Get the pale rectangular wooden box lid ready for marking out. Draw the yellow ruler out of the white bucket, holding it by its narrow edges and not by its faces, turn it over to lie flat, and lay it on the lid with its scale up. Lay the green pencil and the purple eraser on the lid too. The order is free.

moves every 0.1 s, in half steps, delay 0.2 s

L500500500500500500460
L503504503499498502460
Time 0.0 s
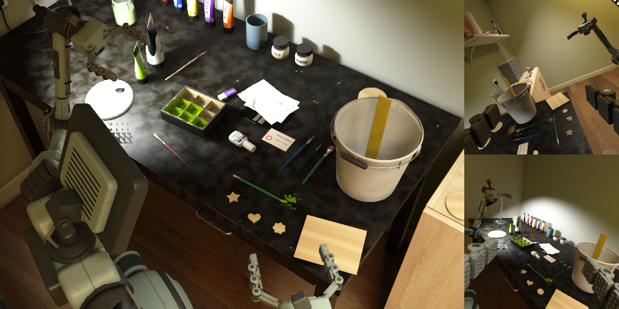C550 R519723382484507598599504516116e501798311 L433723517582507444444520420116e367800532

L507510508500496504460
L516522518499490511500
L526538530497484516460
L534550540497480521460
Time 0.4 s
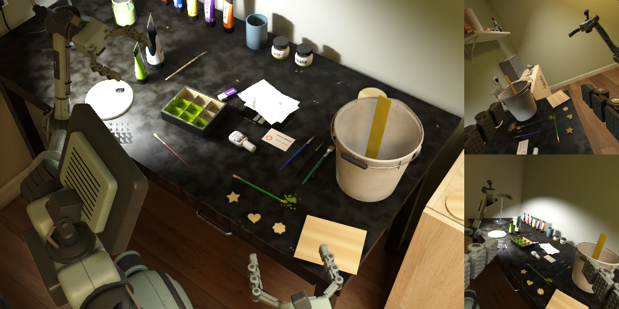C550 R519723382484507598599504516116e501798311 L435726520584510447446517418096e366800531

L539554544497478525464
L541556545497476525500
L540558547497474525500
L540558547498474528500
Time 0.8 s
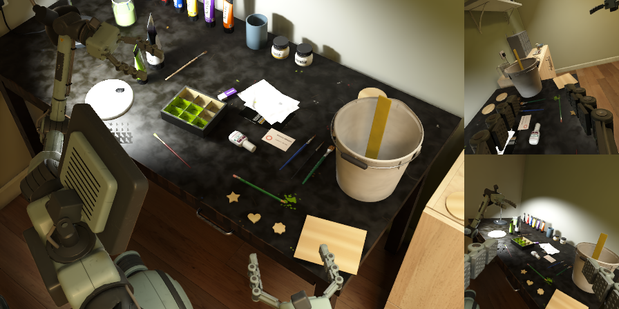C550 R519723382484507598599504516116e501798311 L443737529589524461458506409058e361800530

L538556546498474528500
L538556546497474525500
L538558546497474525500
L540558547497476525500
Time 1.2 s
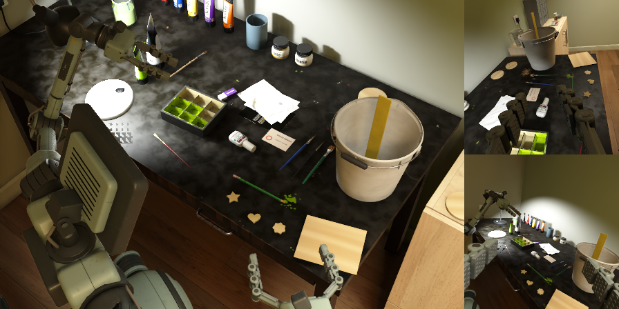C550 R519723382484507598599504516116e501798311 L450749538588540475474498404046e357797530

L540556547497476525500
L538556546497474525500
L538556546497474525500e496444514
L538554546497474525500e521462516
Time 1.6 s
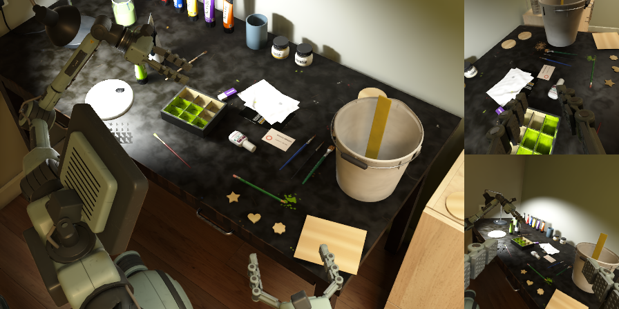C550 R519723382484507598599504516116e501798311 L460764550581558492496492400046e351784533

L537554548497474525500
L538556546498474523500
L541558545497476525500
L541556545497476525500
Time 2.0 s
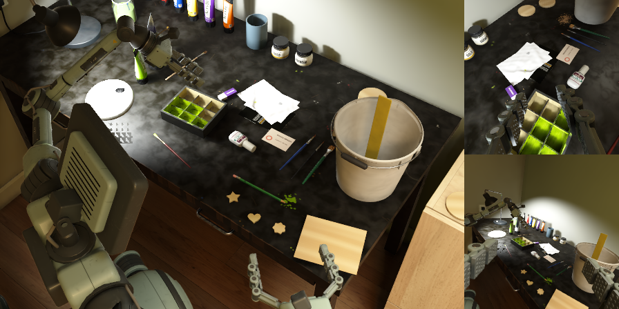C550 R519723382484507598599504516116e501798311 L468776561568573504517490402046e360780537

L540554543499474526500
L540554543499474526500
L541554545497474525500
L538552542498476523500
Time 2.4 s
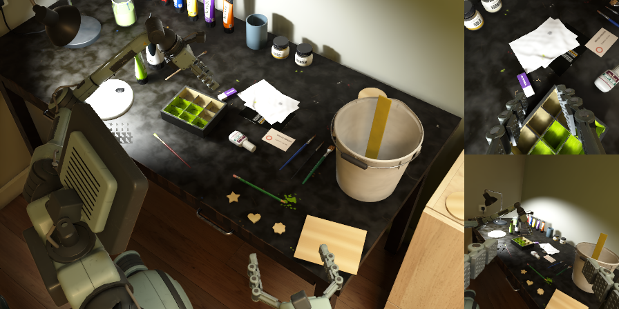C550 R519723382484507598599504516116e501798311 L477789571550585514536493407046e379783539

L533548537499480522500
L527536528499484517500
L518522517499488511500
L509510509502494505500
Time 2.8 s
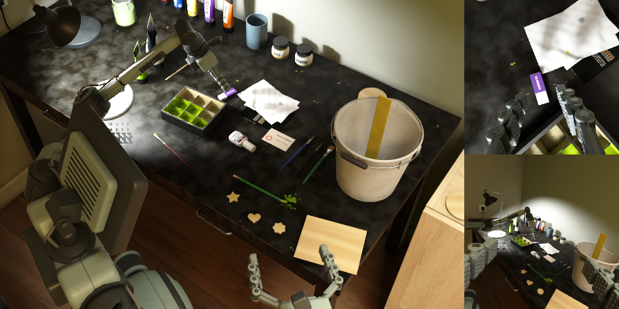C550 R519723382484507598599504516116e501798311 L484800579533593518551498414046e395782539

hold
hold
hold
L502502501500500500494
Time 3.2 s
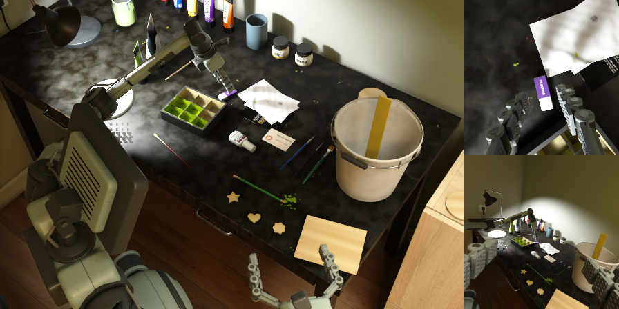C550 R519723382484507598599504516116e501798311 L485801581530593519553500415046e397782538

L504512502500498500500
L505524503500494500500
L505532503
L504534502500498500500
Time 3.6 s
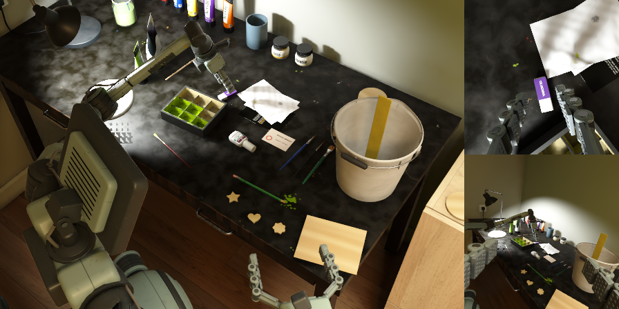C550 R519723382484507598599504516116e501798311 L486804581530593520555500417040e397783538

L502528501
L500520500
L500514500
L500508500
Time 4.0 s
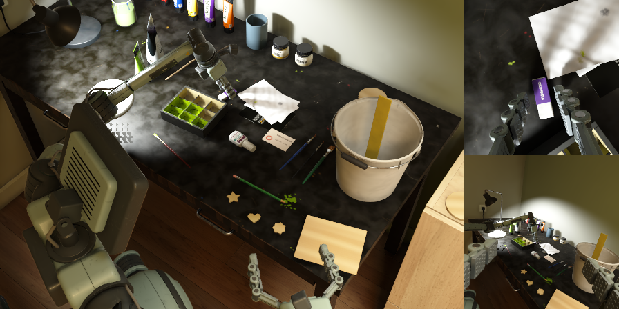C550 R519723382484507598599504516116e501798311 L486810581529593520556500417040e396785538

hold
hold
L500500500500498500473
hold
hold
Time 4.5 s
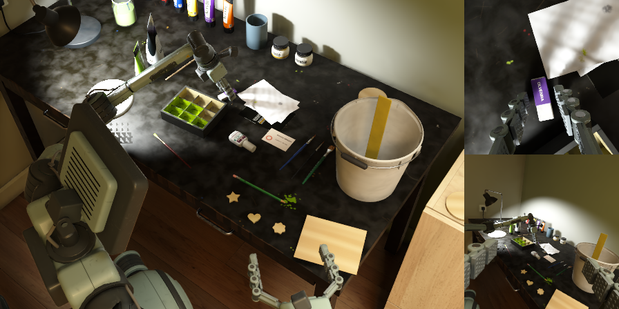C550 R519723382484507598599504516116e501798311 L486811581529593520556500417040e396786537

hold
hold
hold
hold
